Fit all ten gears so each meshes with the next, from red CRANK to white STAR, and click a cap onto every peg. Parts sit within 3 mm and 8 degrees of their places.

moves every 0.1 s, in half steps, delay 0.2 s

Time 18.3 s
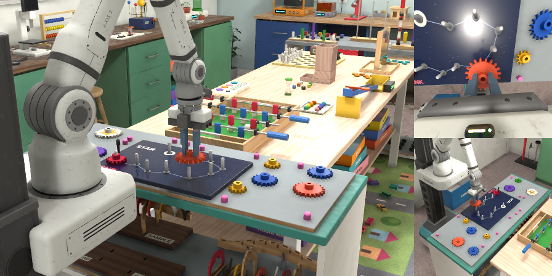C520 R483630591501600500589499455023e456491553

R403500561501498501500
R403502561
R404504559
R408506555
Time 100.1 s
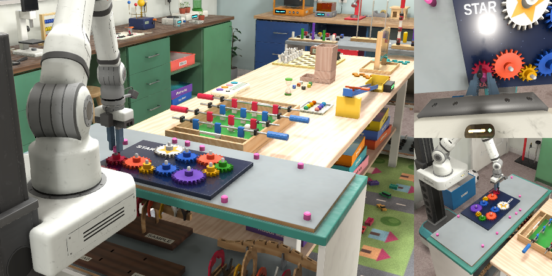C520 R428639621500600501587500451017e426500575

R500532500
hold
R500524500
R500510500
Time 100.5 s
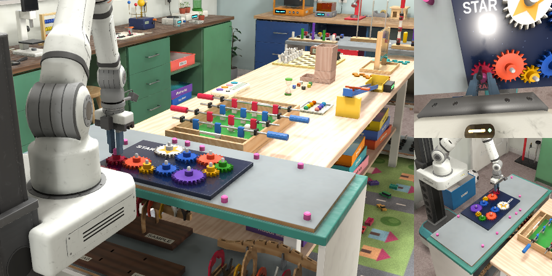C520 R428641621500600501587501451018e426501577

R500498500
R500496500
hold
hold
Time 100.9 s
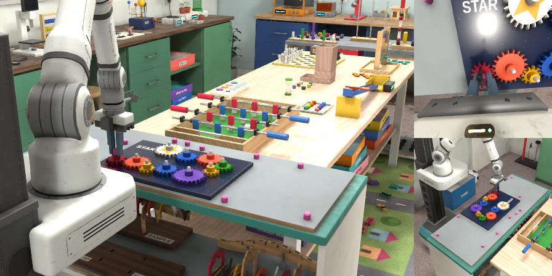C520 R428642621500600501587500451017e426502577

R500500500
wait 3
R500500500500500500510
hold
hold
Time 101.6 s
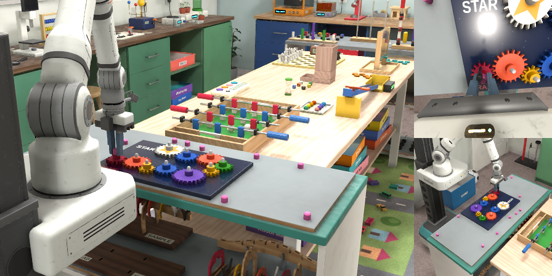C520 R428642621500600501587500451017e426501577

hold
R499492499
R499474499
R497450500
